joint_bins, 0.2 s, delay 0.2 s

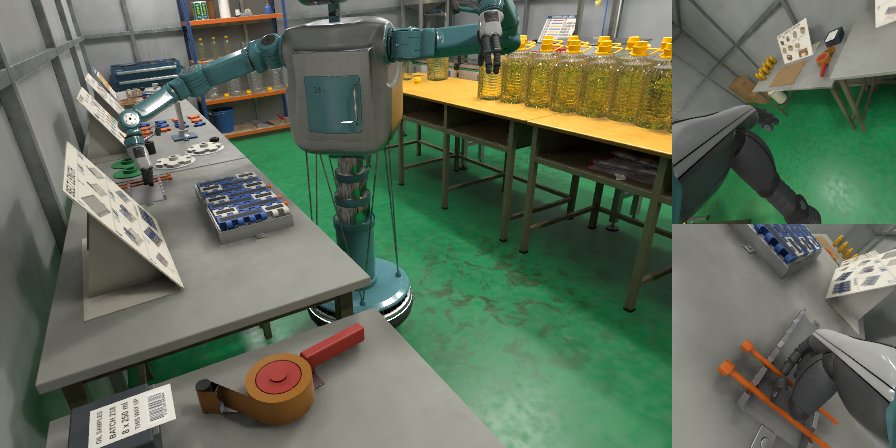R joints 61 67 -72 47 119 -62 -79, 449 -573 856, -12 -12 -98, 69 70 -17, 0, tips 18 36 106, 19 54 107, 7 44 68. L joints 102 113 -61 124 91 -87 26, 304 500 1189, 0 0 -100, -97 -25 0, 96, tips 15 26 116, 21 -120 116, 4 -119 117. Torso joints 336. Base. Camera 1589 582 1365, -83 -35 -43, -35 93 -8

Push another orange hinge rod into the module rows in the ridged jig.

134 143 129 158 119 127 149 0 128 128 128 128 128 128 128 128 128 128 128 128 128 128 128 128 255 128 128 128 128 128 128 128 128 128 128 128 128 128
